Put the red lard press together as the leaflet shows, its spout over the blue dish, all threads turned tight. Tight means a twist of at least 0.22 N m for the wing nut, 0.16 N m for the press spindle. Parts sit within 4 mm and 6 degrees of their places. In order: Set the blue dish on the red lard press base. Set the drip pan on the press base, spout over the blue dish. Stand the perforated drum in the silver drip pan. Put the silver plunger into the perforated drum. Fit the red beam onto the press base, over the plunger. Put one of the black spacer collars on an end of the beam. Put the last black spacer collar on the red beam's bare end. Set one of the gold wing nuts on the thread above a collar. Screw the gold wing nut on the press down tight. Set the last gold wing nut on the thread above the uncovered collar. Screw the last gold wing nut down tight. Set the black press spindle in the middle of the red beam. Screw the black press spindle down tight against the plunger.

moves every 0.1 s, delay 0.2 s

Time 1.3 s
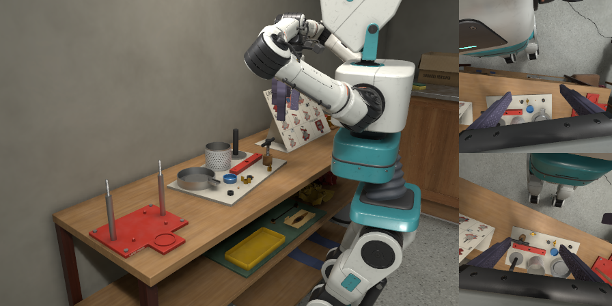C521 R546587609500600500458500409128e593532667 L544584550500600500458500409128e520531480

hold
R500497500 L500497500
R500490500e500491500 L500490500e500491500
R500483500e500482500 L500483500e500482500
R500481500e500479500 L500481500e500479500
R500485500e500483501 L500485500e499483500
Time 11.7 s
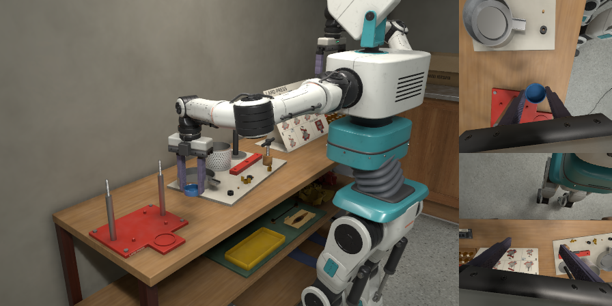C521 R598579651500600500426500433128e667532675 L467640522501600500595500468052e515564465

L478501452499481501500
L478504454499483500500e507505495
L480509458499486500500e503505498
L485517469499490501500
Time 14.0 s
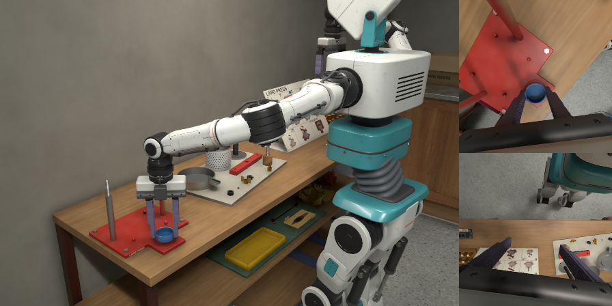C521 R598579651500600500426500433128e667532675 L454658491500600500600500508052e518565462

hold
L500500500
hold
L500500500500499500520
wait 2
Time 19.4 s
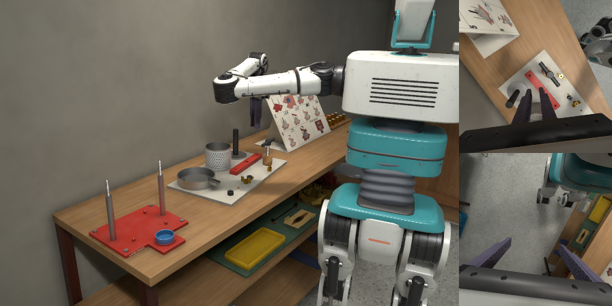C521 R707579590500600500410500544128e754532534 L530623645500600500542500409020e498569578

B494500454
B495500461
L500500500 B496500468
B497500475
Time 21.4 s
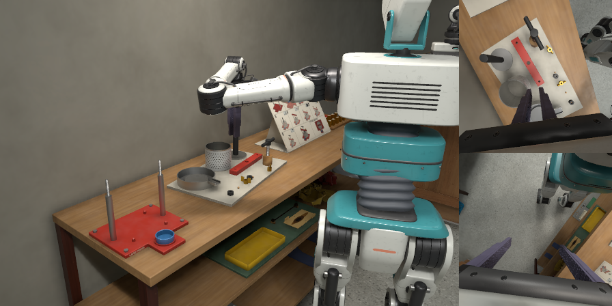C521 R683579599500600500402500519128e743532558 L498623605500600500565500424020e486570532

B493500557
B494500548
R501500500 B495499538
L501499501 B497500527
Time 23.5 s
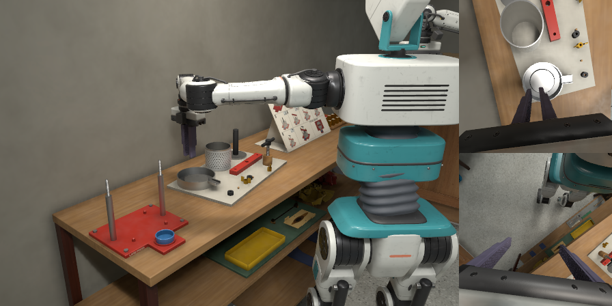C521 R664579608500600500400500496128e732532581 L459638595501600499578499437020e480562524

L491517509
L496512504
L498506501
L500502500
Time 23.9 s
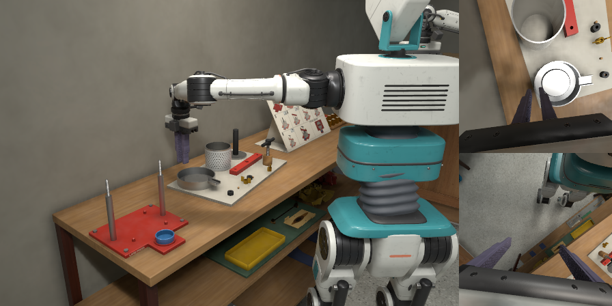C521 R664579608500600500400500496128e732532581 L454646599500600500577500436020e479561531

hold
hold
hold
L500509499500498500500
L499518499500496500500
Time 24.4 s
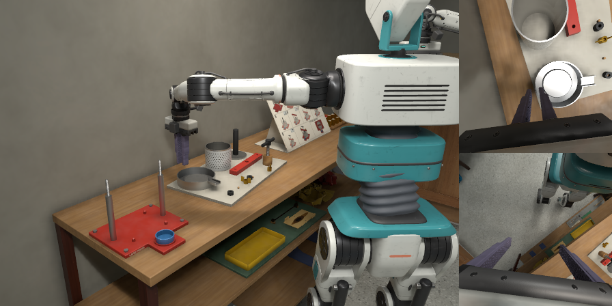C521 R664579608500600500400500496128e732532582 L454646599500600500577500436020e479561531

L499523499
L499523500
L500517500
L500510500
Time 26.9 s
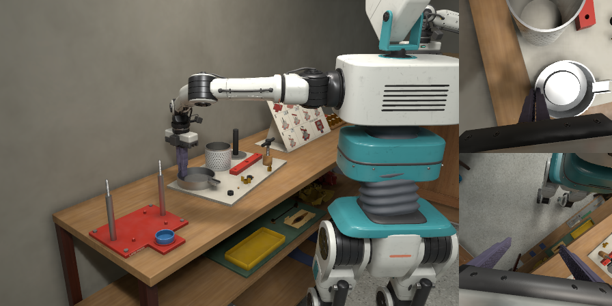C521 R664579608500600500400500496128e732532582 L454658599499600500579501439004e480562535

L500461499
L501450499
L500445498
L498446494
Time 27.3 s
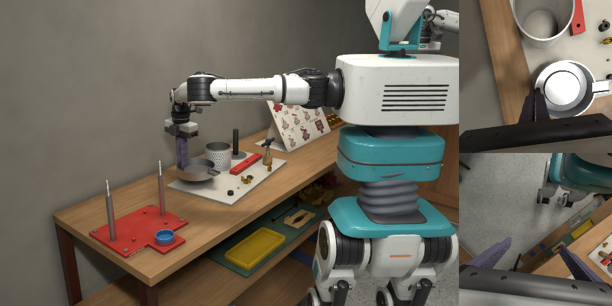C521 R664579608500600500400500496128e732532582 L454643599499600501579501439004e479561529

L493450484
Re500500500 L489454474e501506484
L486459468
L485463465499501499500
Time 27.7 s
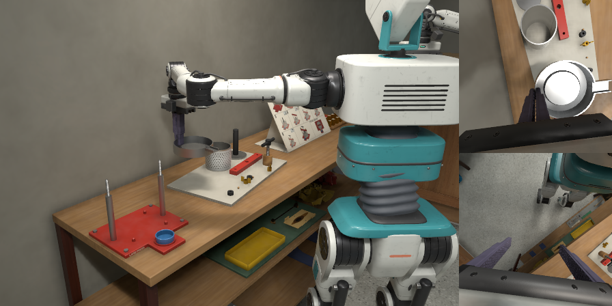C521 R664579608500600500400500496128e732532582 L451621593499600501579501439004e480562523

L483468460
L481474457
L479485454500501500500
L478493451e505500475
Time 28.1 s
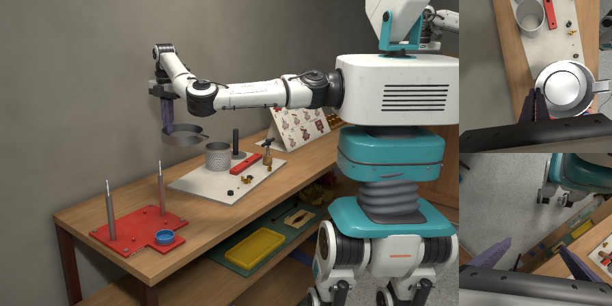C521 R664579608500600500400500496128e732532582 L443606575500600501578501438004e481565515

L478496450499501499500e506491474
L478496450e507487475
L478497451e507483477
Re501498499 L478497451e508480479
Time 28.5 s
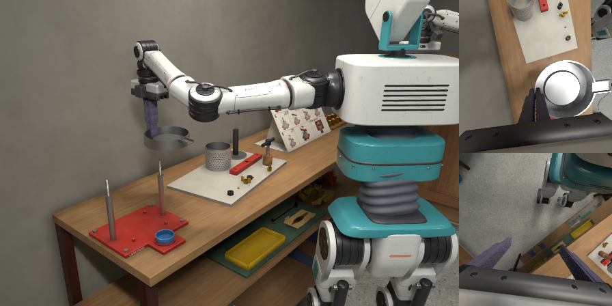C521 R664579608500600500400500496128e732532582 L432604551500600501577501436004e484563503

Re500499499 L479497451499501500500e508477483
L479498452e507478488
L481502458e504486494
L484509465
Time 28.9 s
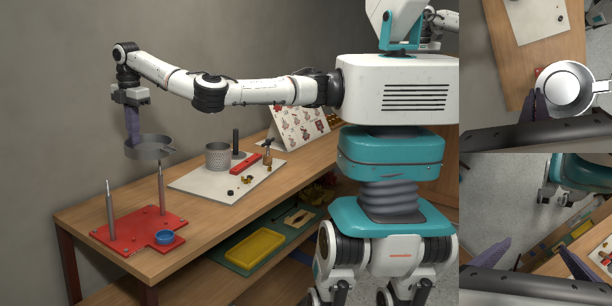C521 R664579608500600500400500496128e732531581 L423604532500600501576501436004e487554495

L490523477
L496537488
L499546496
L501550499
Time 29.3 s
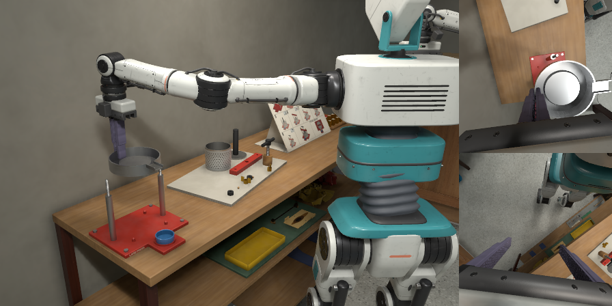C521 R664579608500600500400500496128e732531581 L418614521499600501577502436004e488555492

Re500499500 L501551500e498518503
L501549500e498519505
L501542501
L501533500
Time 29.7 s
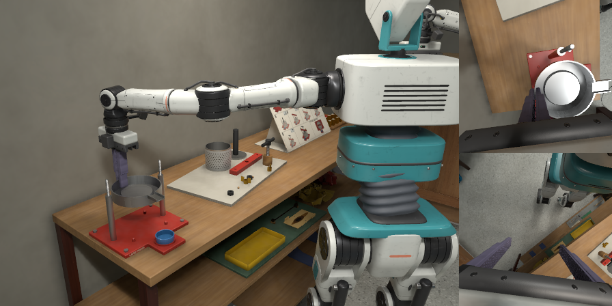C521 R664579608500600500400500496128e732531581 L418638521499600501577502436004e488563492

L501521500
L501512500
L501504500
hold
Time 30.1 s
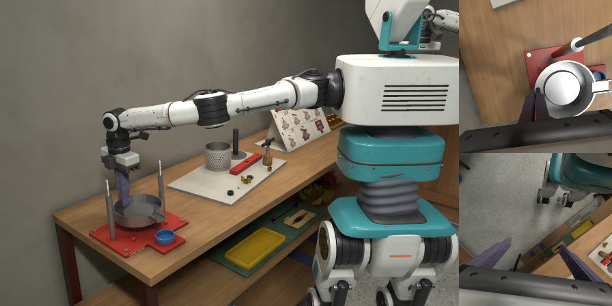C521 R664579608500600500400500496128e732531581 L418649521499600501577501436004e488566494

L501498499
L501498499499501499500
hold
L501499500499500499500
hold
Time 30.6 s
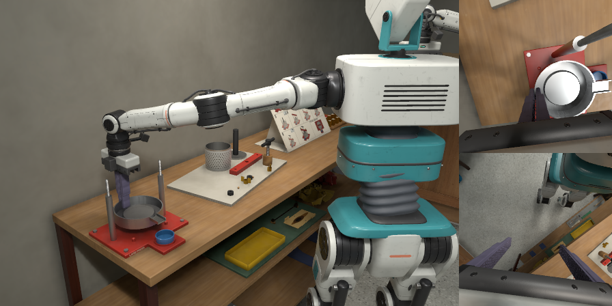C521 R664579608500600500400500496128e732531581 L418649521499600501576501435004e488566494

hold
L500498500499500499500
hold
hold
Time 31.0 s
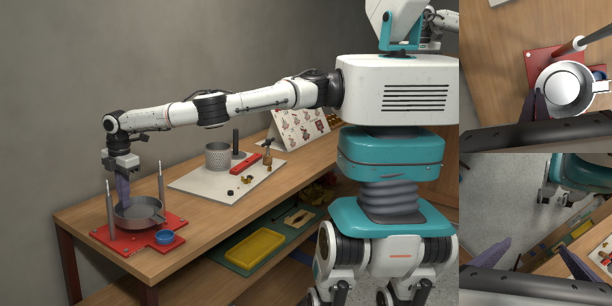C521 R664579608500600500400500496128e732531581 L418650521500600500576500435004e487566495

hold
hold
L501498499
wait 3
L501504499
L501508499
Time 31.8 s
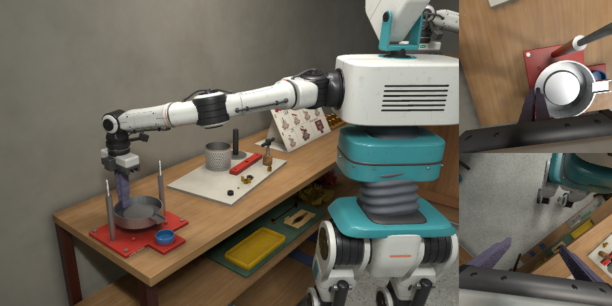C521 R664579608500600500400500496128e732531581 L418649521500600500576500435004e487566495

L501509500499501499500
L501508500
L501506500
L501506500
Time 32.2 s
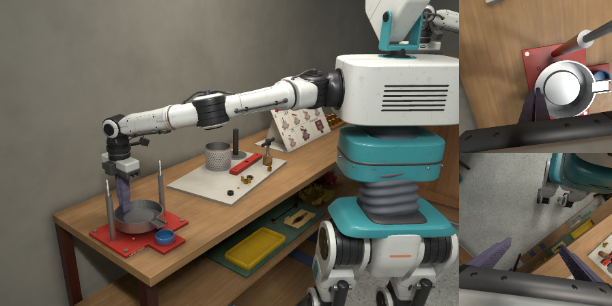C521 R664579608500600500400500496128e732531581 L418654520500600500576500435004e487567496

L500506500
L500506500
L501505500
L501503500
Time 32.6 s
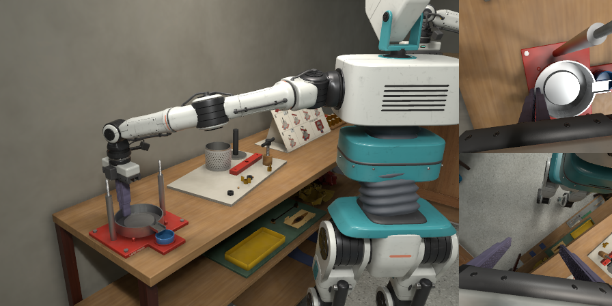C521 R664579608500600500400500496128e732531581 L418658520500600500576500435004e487569497

L501501500
L500500500500500500500
hold
hold
L500501500500500500516
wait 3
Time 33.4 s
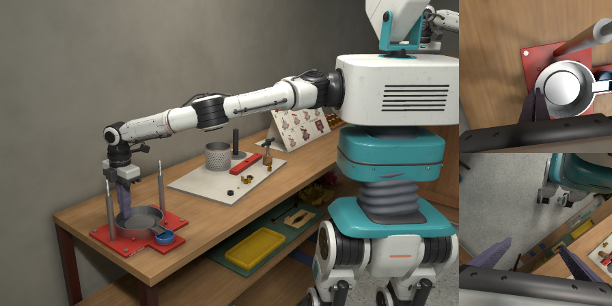C521 R664579608500600500400500496128e732531581 L419658520500600500576500435004e486569498

hold
hold
L500494500e503501496
L500483500
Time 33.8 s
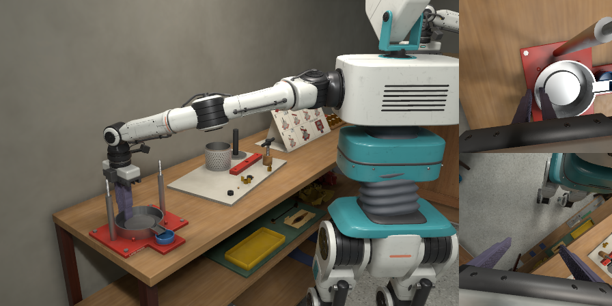C521 R664579608500600500400500496128e732531581 L418659520500600500576500435020e486569498

L501470499500500500500
L501459500
L500451500
L500448500e503485494
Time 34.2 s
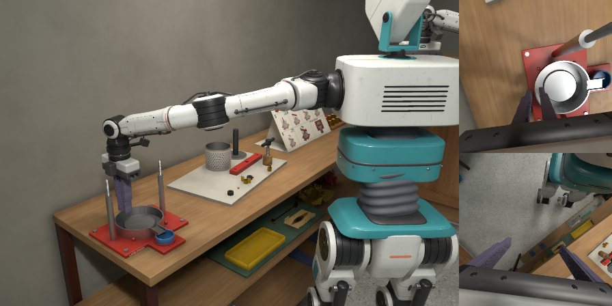C521 R664579608500600500400500496128e731532581 L419649520500600500576500435020e488565494

Re501499500 L501448500500501500503e502486496
L501448501500502500500e501484499
L504450505500503500507e499485501
L508456512500504499500e499488503
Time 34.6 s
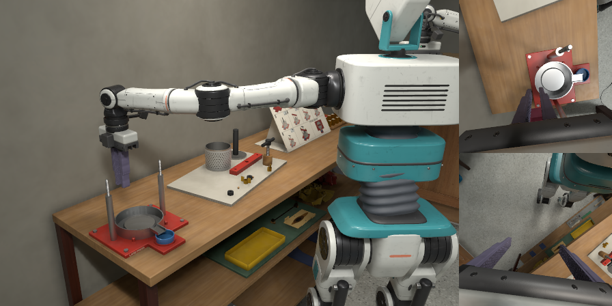C521 R664579608500600500400500496128e732531581 L419626521499600500575501434020e489558492

L513468521500506499508
L520482531500508500500
L526492539500510500512
L528498543500512500500
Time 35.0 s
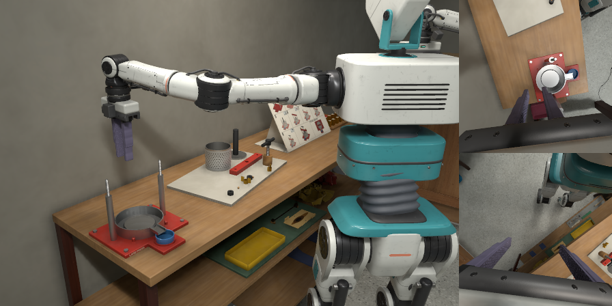C521 R664579608500600500400500496128e732531581 L425608530499600500568501427035e489554492

L529501545500514499513
L529502545500515499500e495505510
L529504545500515499514e494505513
L529507544500516499500e492504517
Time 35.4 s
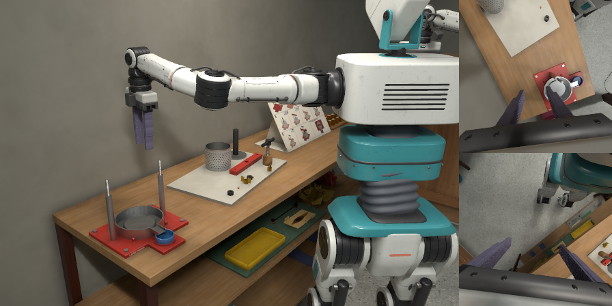C521 R664579608500600500400500496128e732531581 L436608547499600500554500416060e487554495

L529509544500516499514e492503519
L529510544501516500500e492503520
L529511543501517500514
L528510544501517499500
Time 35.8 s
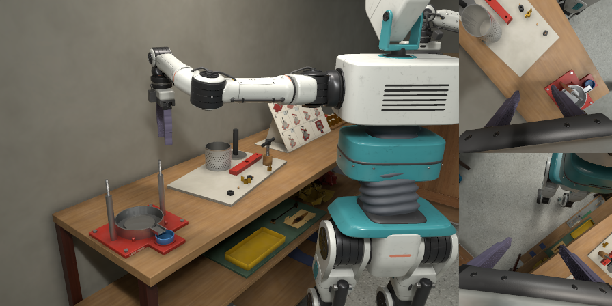C521 R664579608500600500400500496128e732531581 L448611566500600499533499405088e484555503

L528510544500517499514
L528510544500516500500
L528511544501516500512
L528511543501515500500
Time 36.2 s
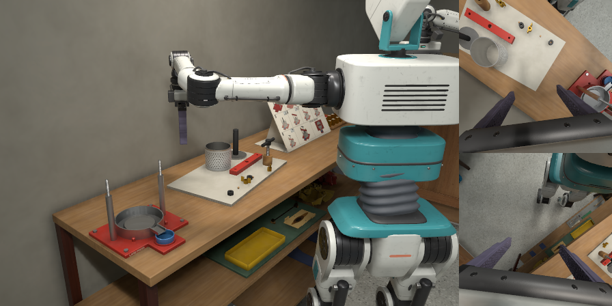C521 R664579608500600500400500496128e732531581 L461616586500600499507499400116e480557516

L528511543500514500500
L528510544500514500500
L528510543500513500500
L527511542501511500500
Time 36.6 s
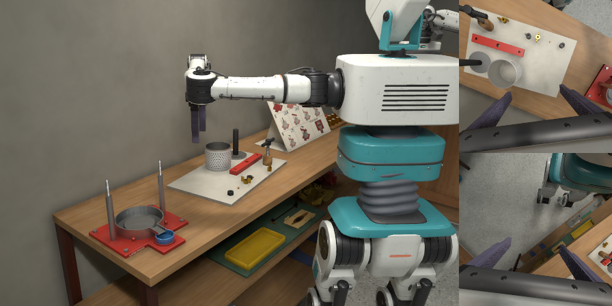C521 R664579608500600500400500496128e732531581 L474621605500600499484499401128e479560533

L524514536501509500500
L518518527501507500500
L511518518501505500500
L506514509500503500500e502499508
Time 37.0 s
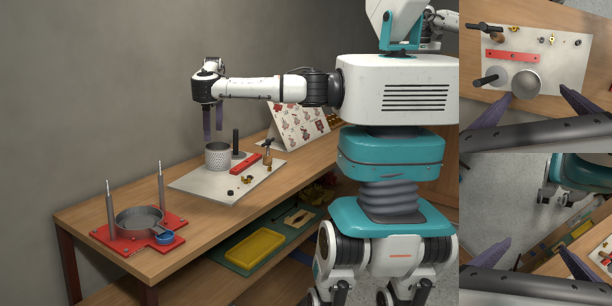C521 R664579608500600500400500496128e732531581 L485626622500600500468499405128e482564549

L502509503e501498503
hold
L500501500
hold
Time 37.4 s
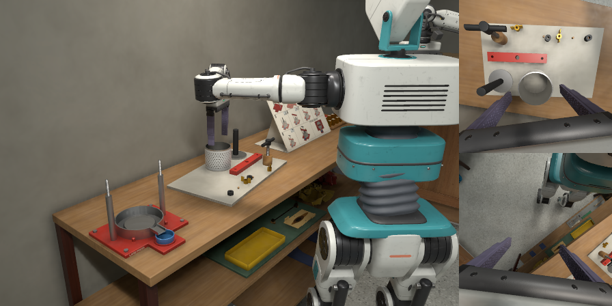C521 R664579608500600500400500496128e732531581 L487632626500600499465499407128e483564551

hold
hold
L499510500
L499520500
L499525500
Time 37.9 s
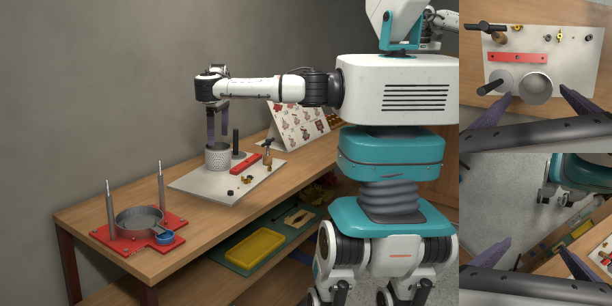C521 R664579608500600500400500496128e732531581 L487633626500600500465500406128e483564551

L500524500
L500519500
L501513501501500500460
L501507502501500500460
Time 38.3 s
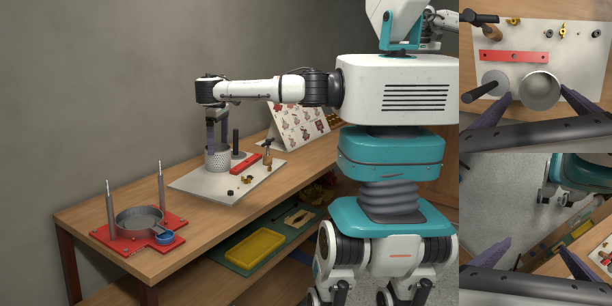C521 R664579608500600500400500496128e732531581 L487643626499600499465499406128e483567552

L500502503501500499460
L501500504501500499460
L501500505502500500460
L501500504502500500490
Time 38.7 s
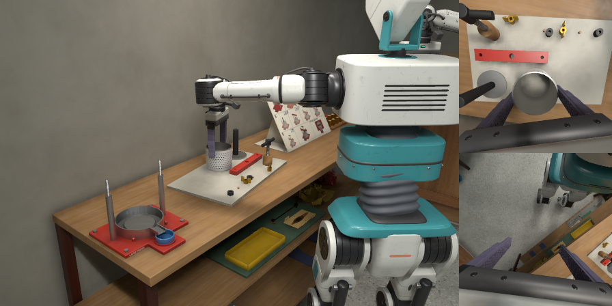C521 R664579608500600500400500496128e732531581 L486645625500600498465498406105e483567552

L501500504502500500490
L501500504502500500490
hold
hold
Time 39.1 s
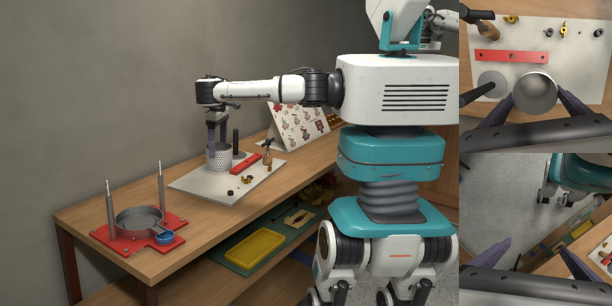C521 R664579608500600500400500496128e732531581 L487645626499600500465499406105e483567552

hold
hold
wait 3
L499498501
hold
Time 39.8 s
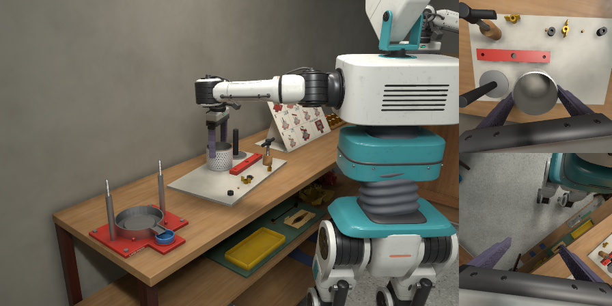C521 R664579608500600500400500496128e732531581 L487645626500600500465500406105e483567552

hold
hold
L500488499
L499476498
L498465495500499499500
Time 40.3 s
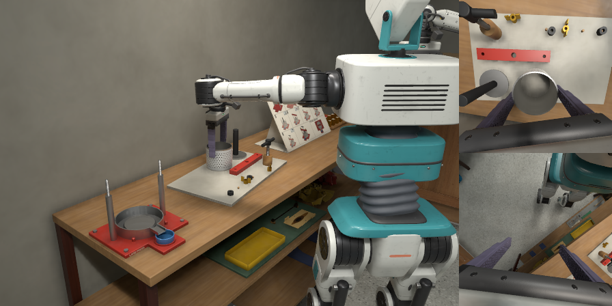C521 R664579608500600500400500496128e732531581 L487645626499600500465500406105e483567552

L496459490500498499500
L490464478500495500500
L484473465499493500500
L480478458499492500500
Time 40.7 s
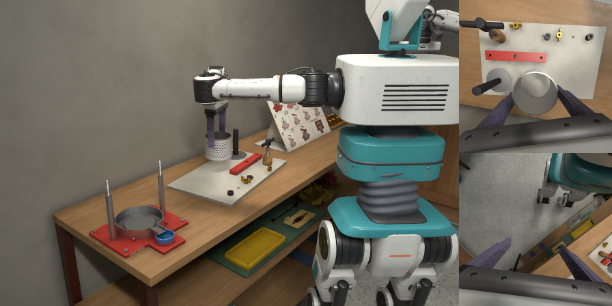C521 R664579608500600500400500496128e732531581 L485629623500600501467501406105e481563546

L479481456500490500500
L479482455500489500500
L479482454500489499500
L479481455499488499500e503495460
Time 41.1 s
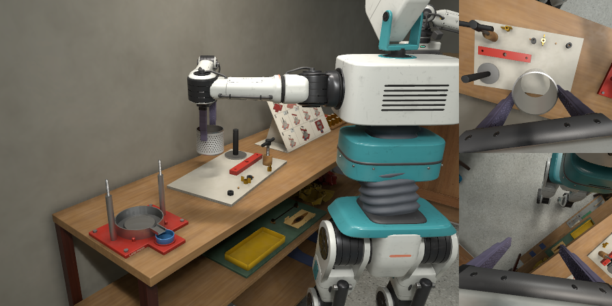C521 R664579608500600500400500496128e732531581 L476620604499600501481500402105e479558527

L479482455499487500500e506496462
L479482455499486500500e507497465
L479482454499486500500e509498466
L479482455500486500500e511497466
